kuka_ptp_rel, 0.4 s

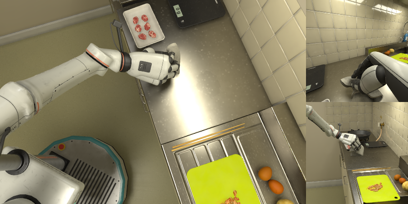R joints -88 37 96 102 -53 3, 253 749 89, 18 63 -76, 98 -1 22, 4, tips 22 47 177, 31 71 178, 5 75 180, -18 74 171, -39 73 155. Torso joints 503. Camera 366 397 873, -11 21 -97, 89 45 -1

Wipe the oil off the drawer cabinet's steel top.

PTP_REL {A1 -1.00, A2 2.34, A3 1.65, A4 -4.25, A5 0.05, A6 5.41}
GRIP(0.0)
